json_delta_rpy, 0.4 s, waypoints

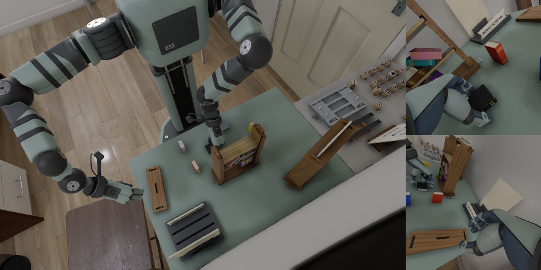R 441 -357 141, -17 25 -95, 81 58 1, 30, tips 13 18 105, 20 63 105, 5 59 105, -8 34 55. L 384 -32 13, -2 -18 -98, -100 1 2, 39, tips 12 -4 105, 12 -73 106, 6 -37 57, -8 -35 50. Base. Camera 748 -182 891, -44 14 -89, 46 88 -9

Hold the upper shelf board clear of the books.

{"right": {"position": {"x": 0.0, "y": -0.1, "z": 0.0}, "grip": 0.23, "thumb": {"thumb_x": 0.0, "thumb_y": 6.1, "thumb_z": -1.0}, "index": {"index_x": 0.0, "index_y": -7.6, "index_z": -1.0}, "middle": {"middle_x": 0.0, "middle_y": -5.3, "middle_z": -1.0}, "ring": {"ring_x": 0.0, "ring_y": 0.1, "ring_z": -0.7}}, "left": {"position": {"x": 0.1, "y": 0.0, "z": 0.0}, "grip": 0.47, "thumb": {"thumb_x": 1.0, "thumb_y": -1.0, "thumb_z": 0.0}, "index": {"index_x": 1.0, "index_y": -0.8, "index_z": 0.0}, "middle": {"middle_x": 0.0, "middle_y": 1.1, "middle_z": 5.8}, "ring": {"ring_x": 0.0, "ring_y": 0.9, "ring_z": 5.5}}, "base": {"forward": 0.0, "left": -0.2, "turn_left": 0.0}}
